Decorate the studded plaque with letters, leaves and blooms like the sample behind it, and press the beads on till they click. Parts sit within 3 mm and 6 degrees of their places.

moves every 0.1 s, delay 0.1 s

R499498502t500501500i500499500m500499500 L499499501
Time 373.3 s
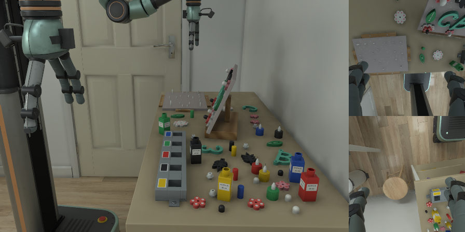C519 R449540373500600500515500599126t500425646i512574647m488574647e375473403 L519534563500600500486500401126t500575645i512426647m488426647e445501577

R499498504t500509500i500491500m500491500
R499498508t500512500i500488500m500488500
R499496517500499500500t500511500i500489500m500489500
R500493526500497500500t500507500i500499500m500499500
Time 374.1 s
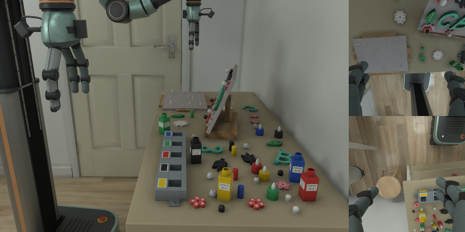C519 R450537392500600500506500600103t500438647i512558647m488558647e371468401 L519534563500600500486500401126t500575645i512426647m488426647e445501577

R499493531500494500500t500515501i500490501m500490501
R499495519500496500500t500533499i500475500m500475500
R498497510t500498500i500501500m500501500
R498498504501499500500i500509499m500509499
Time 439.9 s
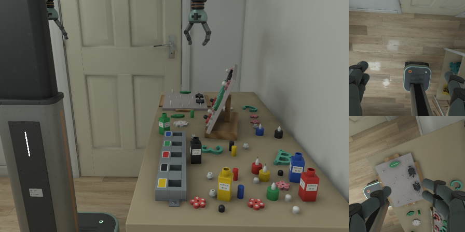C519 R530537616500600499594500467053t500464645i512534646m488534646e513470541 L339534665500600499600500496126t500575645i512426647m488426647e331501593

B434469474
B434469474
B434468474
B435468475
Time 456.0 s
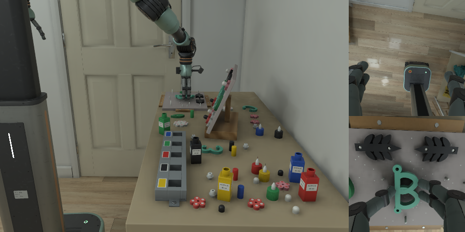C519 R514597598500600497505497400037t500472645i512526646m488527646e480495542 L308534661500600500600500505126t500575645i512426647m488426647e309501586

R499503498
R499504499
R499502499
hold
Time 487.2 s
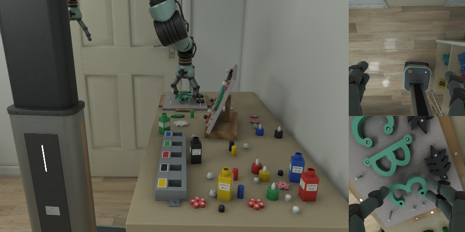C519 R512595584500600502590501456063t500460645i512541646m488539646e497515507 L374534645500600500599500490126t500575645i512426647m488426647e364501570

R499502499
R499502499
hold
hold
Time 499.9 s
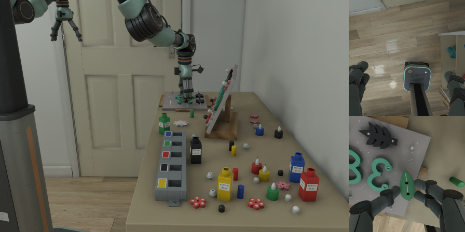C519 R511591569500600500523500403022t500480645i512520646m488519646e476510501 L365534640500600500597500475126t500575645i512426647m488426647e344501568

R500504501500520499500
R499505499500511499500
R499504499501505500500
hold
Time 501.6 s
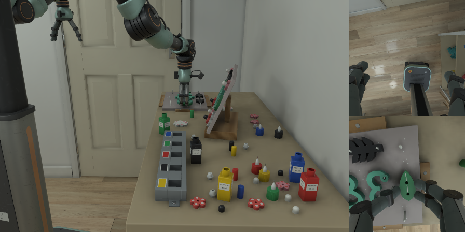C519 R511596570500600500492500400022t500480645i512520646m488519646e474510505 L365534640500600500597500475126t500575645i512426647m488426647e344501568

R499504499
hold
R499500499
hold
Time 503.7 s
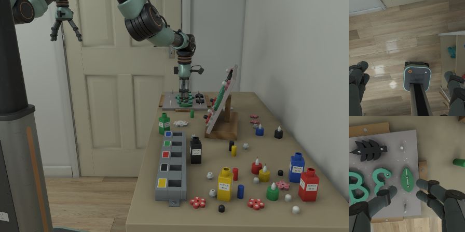C519 R511591570500600500492500400033t500474646i512524646m488524647e476510502 L365534640500600500597500475126t500575645i512426647m488426647e344501568

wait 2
Rt500497501i500503501m500503501
Rt500486504i500515504m500515503
Rt500470504i500532504m500532503
Rt500459500i500541500m500543500
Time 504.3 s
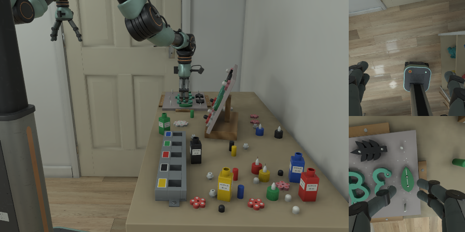C519 R511591570500600500492500400040t500471647i512528648m488528648e476510502 L365534640500600500597500475126t500575645i512426647m488426647e344501568

Rt500463496i500535497m500535497
Rt500477495i500523495m500522495
Ri500511497
hold
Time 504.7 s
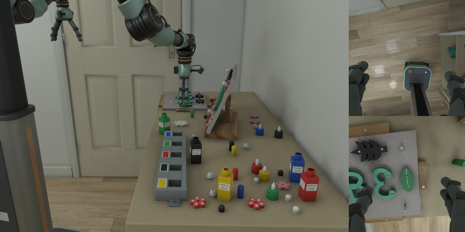C519 R511591570500600500492500400125t500428647i512570648m488570648e476510502 L365534640500600500597500475126t500575645i512426647m488426647e344501568

Rm500502500
R499499496t500508500i500492500m500491500
R498499491t500513500i500488500m500487500
R497498481t500512500i500489500
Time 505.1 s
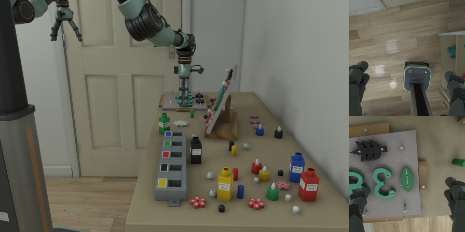C519 R511591570500600500492500400126t500427646i512572647m488572647e476510501 L365534640500600500597500475126t500575645i512426647m488426647e344501568

R496498468t500509499i500490499m500489499
R495500454500494500500t500506500i500489500m500488500
R494501443500484500500t500505500i500489500m500488500
R493504437500473500500t500506500i500488500m500487499
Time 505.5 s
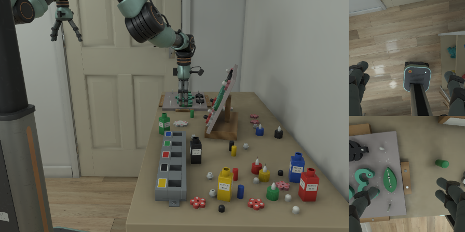C519 R510591558501600500494500400099t500441646i512557647m488556646e478509488 L365534640500600500597500475126t500575645i512426647m488426647e344501568

R493509435499466500500t500507500i500489498m500488494
R493513441499466500500t500508499i500489493m500487489
R494514452500474501500t500508500i500488488m500494494
R495513464500483501500t500509497i500495493m500496493
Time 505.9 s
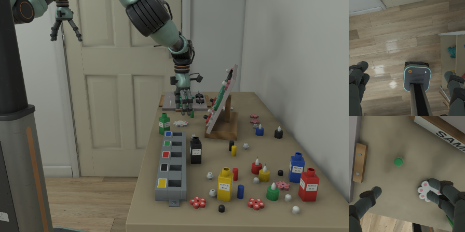C519 R508594533501600500536500407076t500448646i512543645m488539641e482502465 L365534640500600500597500475126t500575645i512426647m488426647e344501568

R497509477500492500500t500509494i500496494
R498505488t500509490i500499497m500498497
R498502494t500505494
Rt500504494
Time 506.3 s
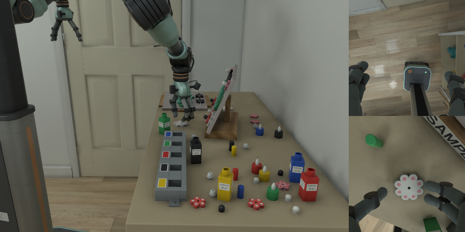C519 R506599522500600500551500414057t500461638i512535635m488535635e482498458 L365534640500600500597500475126t500575645i512426647m488426647e344501568

Rt500502500i500499500m500499500
Rt500502501i500497499m500497499
R499501499t500501498i500500499m500500499
R499505497i500501500m500501500
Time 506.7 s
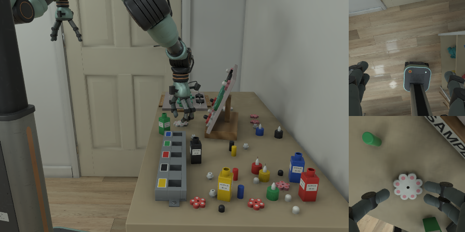C519 R506599522500600500550500414054t500464636i512534634m488534634e482498458 L365534640500600500597500475126t500575645i512426647m488426647e344501568

R499508497
R499509498
R499508499
R499506499
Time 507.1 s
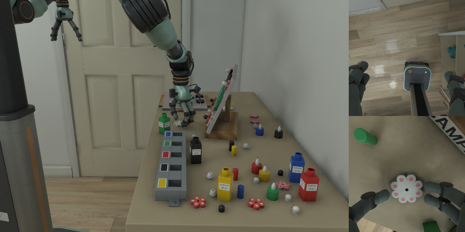C519 R506602521500600500550500413053t500465633i512535634m488535634e480500459 L365534640500600500597500475126t500575645i512426647m488426647e344501568

R499504499
R499501500
hold
hold
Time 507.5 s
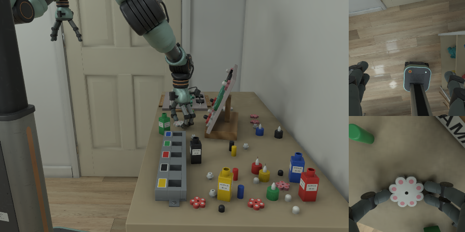C519 R506604521500600500550500414053t500465633i512535634m488535634e479501460 L365534640500600500597500475126t500575645i512426647m488426647e344501568

Rt500504496i500495496m500495496
hold
Ri500495497m500495497
Rt500497502i500501500m500501500
Rt500500503i500500501m500500501
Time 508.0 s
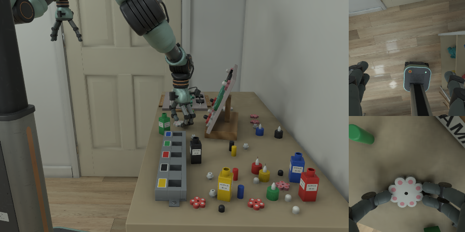C519 R506604521500600500550500414047t500468630i512531631m488531631e479502460 L365534640500600500597500475126t500575645i512426647m488426647e344501568

Rt500502502i500499500m500499500
R499497499t500504499i500497499m500497499
R499492499m500497498
R499487502t500503498i500497499m500497499
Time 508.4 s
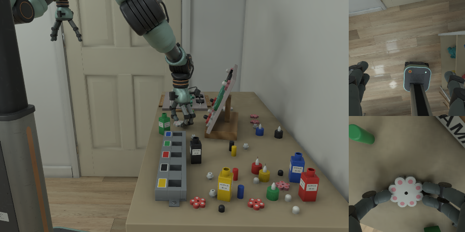C519 R506604521500600500550500414047t500467632i512531631m488531631e479501460 L365534640500600500597500475126t500575645i512426647m488426647e344501568

R498483507t500503497i500497499m500497499
R496481516500501500500t500504497m500496499
R493480528500502500500t500505498i500496499
R491481542500504500500
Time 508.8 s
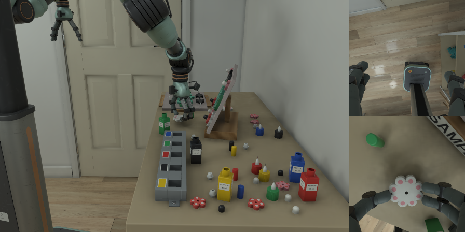C519 R506598524500600500550500413046t500467630i512530631m488530631e482499460 L365534640500600500597500475126t500575645i512426647m488426647e344501568

R489483551500506500500
R488486557500507500500
R487490559500508500500
R487495557500507500500
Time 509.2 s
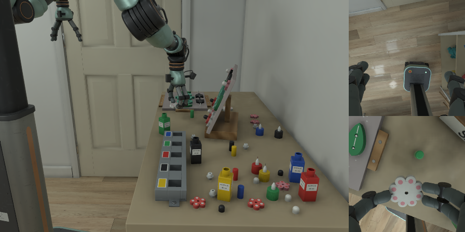C519 R502592544500600500543500410046t500467630i512530631m488530631e478507473 L365534640500600500597500475126t500575645i512426647m488426647e344501568

R487498554500505500500
R489501546500503500500
R491503536
R494505522
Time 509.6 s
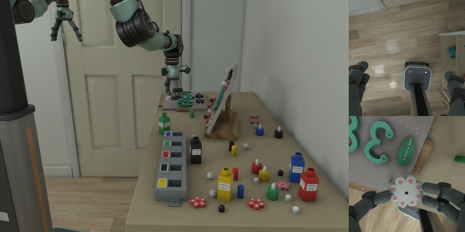C519 R497591567500600500536500407046t500467630i512530631m488530631e469514495 L365534640500600500597500475126t500575645i512426647m488426647e344501568

R496506511
R499505502
hold
R500499499
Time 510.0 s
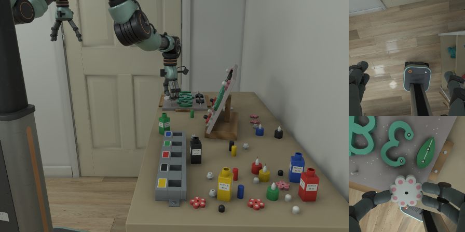C519 R496594573500600499536500407046t500467630i512530631m488530631e466514502 L365534640500600500597500475126t500575645i512426647m488426647e344501568

hold
hold
R499500499499502498500
R499501499497503498500
R499501500
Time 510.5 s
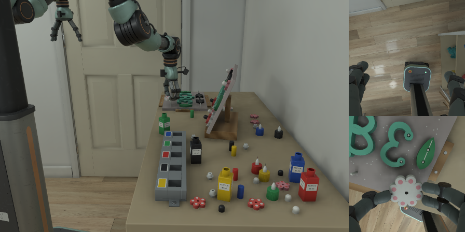C519 R496594573501600499535499406046t500467630i512530631m488530631e466514503 L365534640500600500597500475126t500575645i512426647m488426647e344501568

R499502500
R499502499
R499502499
hold
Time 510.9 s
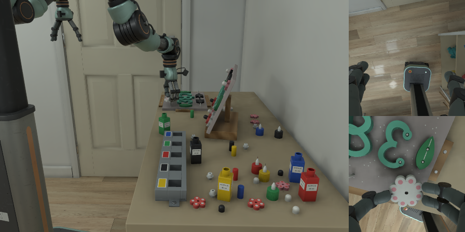C519 R496595574501600497533497406046t500467630i512530631m488530631e465514504 L365534640500600500597500475126t500575645i512426647m488426647e344501568

hold
hold
R499504499500500499500
R499508499
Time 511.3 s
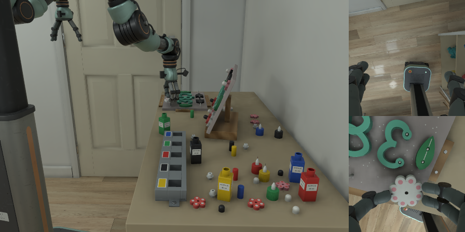C519 R496596573501600497533497406046t500467630i512530631m488531631e465514505 L365534640500600500597500475126t500575645i512426647m488426647e344501568

R499511499
R500510499
R500507499
R499503499
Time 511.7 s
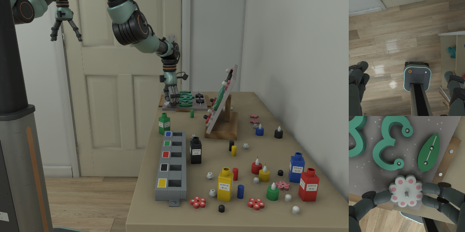C519 R496601573502600497533496406046t500467630i512530631m488531631e464514506 L365534640500600500597500475126t500575645i512426647m488426647e344501568

hold
hold
Ri500495498m500495498
hold
Rt500504499i500496499m500496499
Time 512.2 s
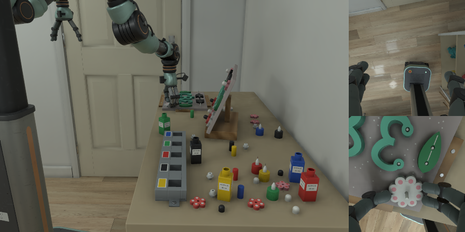C519 R496601573502600497533496406046t500467631i512530631m488530631e464514507 L365534640500600500597500475126t500575645i512426647m488426647e344501568

Rt500501500i500499500m500499500
R500498500t500499501i500501500m500501500
Rt500498503i500503501m500503501
Rt500497505i500504503m500504503
Rt500499501i500505504m500504504
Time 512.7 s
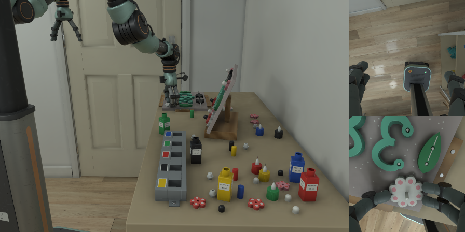C519 R496601574502600497533496406048t500466632i512531631m488531631e464514507 L365534640500600500597500475126t500575645i512426647m488426647e344501568

R499498499
R499496498t500500499
R499492498i500500501
R499487498t500499500
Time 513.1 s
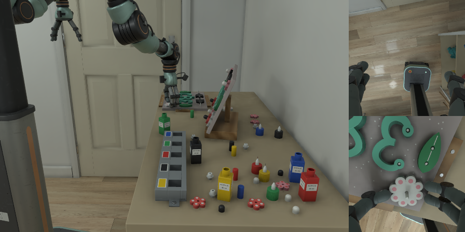C519 R496600573502600497533496406053t500465633i512536635m488535635e464514507 L365534640500600500597500475126t500575645i512426647m488426647e344501568

R498482496t500499500
R497480491501497500500
R495478484502493501500t500499501
R493477477501488502500
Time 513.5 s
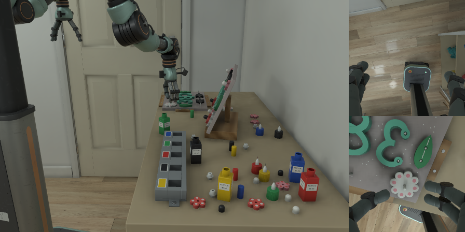C519 R496594572502600497535497406054t500464633i512535635m488535635e465515502 L365534640500600500597500475126t500575645i512426647m488426647e344501568

R492475472501484502500
R492478473501482501500
R493482477501482501500
R495489485500487501500
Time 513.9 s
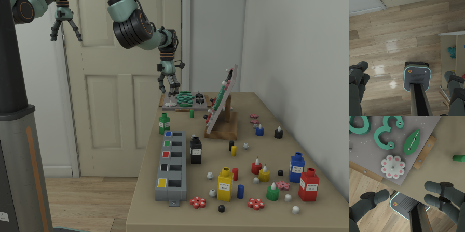C519 R493585562501600500553499415055t500463634i512535635m488535635e469514486 L365534640500600500597500475126t500575645i512426647m488426647e344501568

R498494492500492500500
R499497496500496500500
R499498499500498500500
hold
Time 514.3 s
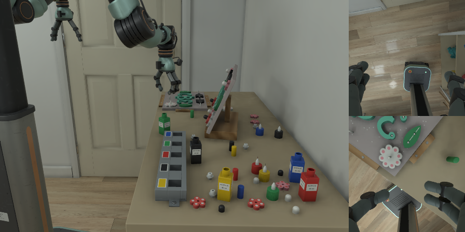C519 R492582558500600500565500424055t500463634i512535635m488535635e471512481 L365534640500600500597500475126t500575645i512426647m488426647e344501568

R499499499
hold
B495498493
B487496481
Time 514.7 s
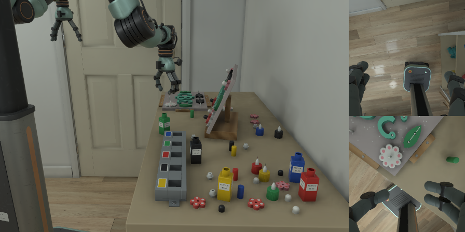C519 R492582558500600500565500424055t500463634i512535635m488535635e471512481 L365534640500600500597500475126t500575645i512426647m488426647e344501568

B477492467
B468489454
B460487442
B454486433
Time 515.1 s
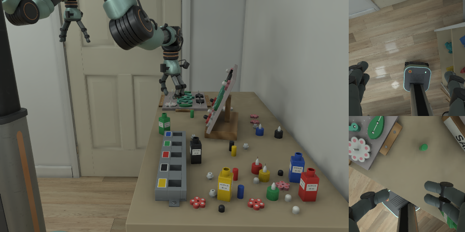C519 R499582535500600500557499418055t500463634i512535635m488535635e471512464 L381534630500600499594500465126t500575645i512426647m488426647e351501561

B450485427
B448484423
B445484420
B447484422
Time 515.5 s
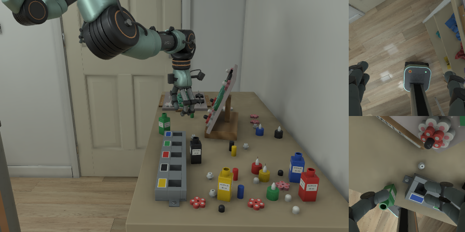C519 R506582485500600500538500408055t500463634i512535635m488535635e464512424 L412534603499600500584500446126t500575645i512426647m488426647e367501544

B450485427
B455486433
B461488443
B469490454
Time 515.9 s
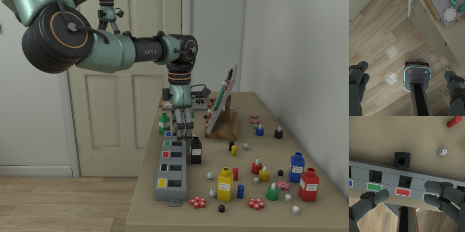C519 R503582437500600500518500402055t500463634i512535635m488535635e449512385 L434533571499600500572500430126t500575645i512426647m488426647e379501522

B479493468
B488495481
hold
hold
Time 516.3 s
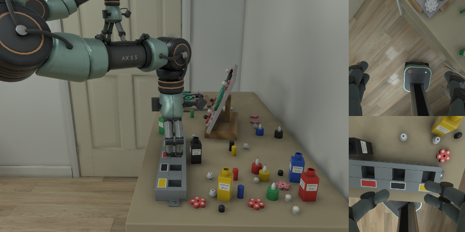C519 R498582418500600500510500401055t500463634i512535635m488535635e438513368 L441533558500600500566500424126t500575645i512426647m488426647e383501512

hold
hold
hold
hold
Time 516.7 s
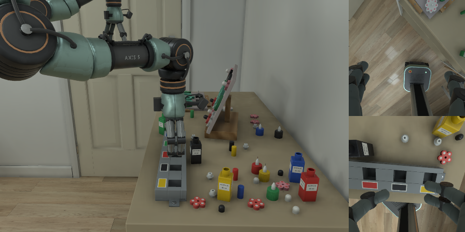C519 R499582419500600500510500401055t500463634i512535635m488535635e439513368 L442534559499600500566500425126t500575645i512426647m488426647e383501511

hold
hold
hold
hold
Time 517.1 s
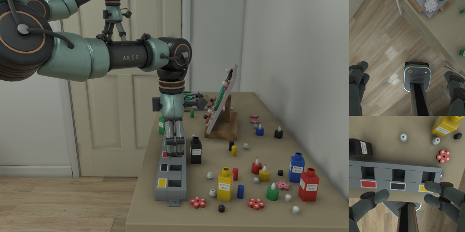C519 R499582419500600500510500401055t500463634i512535635m488535635e438512367 L441534558500600500566500425126t500575645i512426647m488426647e383501511

R502500496t500502498i500497496m500497496
R506502491500499500500t500505495i500495495m500495496
R514507483500498500500i500495496
R520511475500498500500m500497498
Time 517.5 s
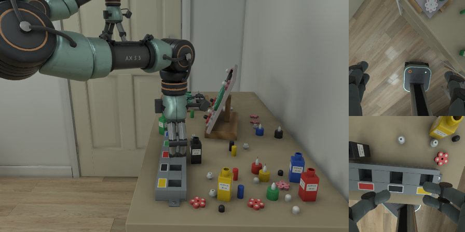C519 R501583417500600500511500401048t500467631i512531631m488532631e439512367 L441534559500600500566500425126t500575645i512426647m488426647e383501511

R524518466500498500500i500498500m500498500
R525523461500497500500t500501500
R519525463500497499500t500499502i500499500m500499500
R512524469500498499500t500501501
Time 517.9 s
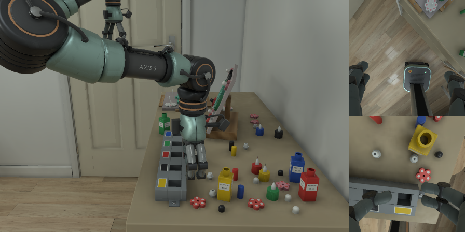C519 R511591402499600500515500401044t500469629i512529631m488529631e446508363 L442534558500600500566500425126t500575645i512426647m488426647e383501511

R505519480
R502512490t500502499
R499505496
hold
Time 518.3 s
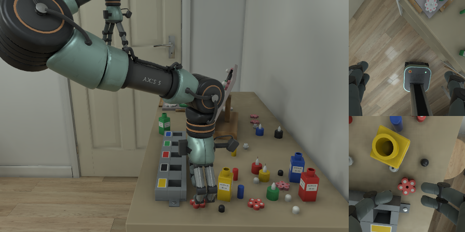C519 R514599395500600500516500401043t500469630i512529631m488529631e448507364 L441534558500600500566500425126t500575645i512426647m488426647e383501511

R498499500500499500500
hold
hold
R498503500
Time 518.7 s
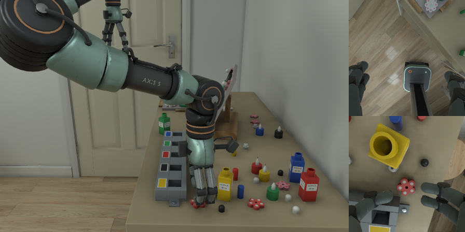C519 R513599395500600500517500401042t500470629i512529631m488529631e448507364 L442534558500600500566500425126t500575645i512426647m488426647e383501511

R498507500
R498509501
R499509501
R499507500
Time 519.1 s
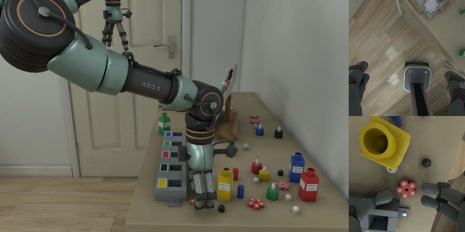C519 R513602395500600500517500401042t500470629i512529631m488529631e448508366 L442534558500600500566500425126t500575645i512426647m488426647e383501511

R498505499
R499502500
hold
hold
